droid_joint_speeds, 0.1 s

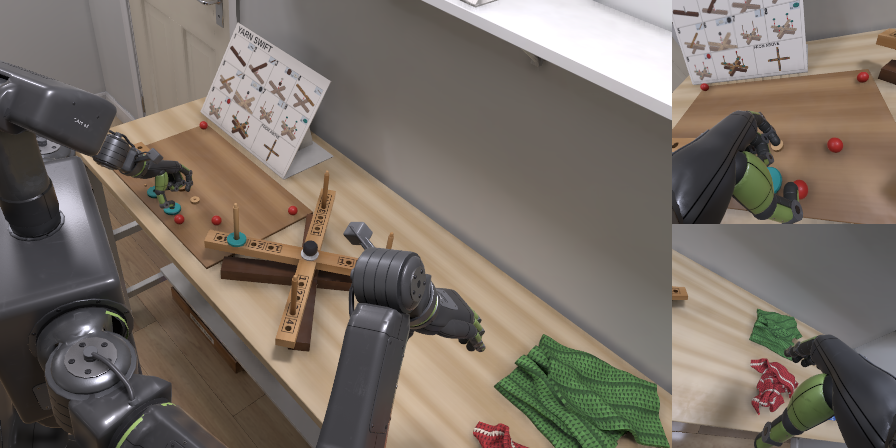R joints 84 66 -49 113 -105 97 -140, 458 -315 367, 0 0 -100, 100 0 0, 96, tips 15 -12 123, 21 106 124, 4 106 125, -13 107 122, -28 104 102. L joints 82 113 -121 127 20 -28 103, 306 451 67, 25 -31 -92, -77 -64 0, 33, tips 15 -14 109, 15 -80 109, 6 -44 74, -10 -40 66, -22 -39 59. Torso joints 438. Base. Camera 74 -659 1023, 39 63 -67, 89 -45 9

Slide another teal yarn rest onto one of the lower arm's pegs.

[0.00, 0.00, 0.00, 0.00, 0.00, 0.00, 0.00, 0.00, 0.000, 0.000, 0.000, 0.000, 0.000, 0.000, 0.000, 0.000, 0.000, 0.000, 0.000, 0.000, 0.000, 0.000, 0.000, 0.40, 0.18, -0.43, 0.00, -0.44, -0.41, 0.51, 0.65, 0.000, 0.000, 0.000, 0.000, 0.000, 0.000, 0.000, 0.000, 0.000, 0.000, 0.000, 0.000, 0.000, 0.000, 0.000, 0.000, 0.000, 0.000, 0.00]
